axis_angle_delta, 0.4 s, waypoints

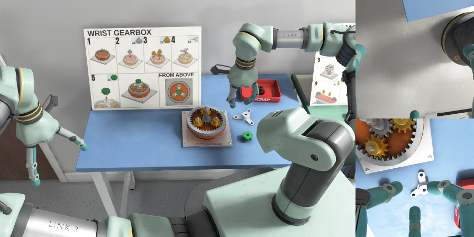R 493 -152 109, 1 0 -100, 52 -85 0, 41, tips 0 -29 147, 24 14 147, -24 14 147. L 398 445 177, 0 0 -100, 0 -100 0, 142, tips 0 82 147, 71 -41 147, -71 -41 147. Camera -145 262 803, 65 -20 -73, -31 -95 -1

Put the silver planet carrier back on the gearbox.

right position: 0.2 -4.6 -4.5; rotation: -0.02 0.07 1.00 9.5; gripper: 4.1; thumb: 0.0 0.0 0.0; index: 0.1 0.0 0.0; middle: 0.0 0.0 0.0
left position: 0.0 0.0 0.0
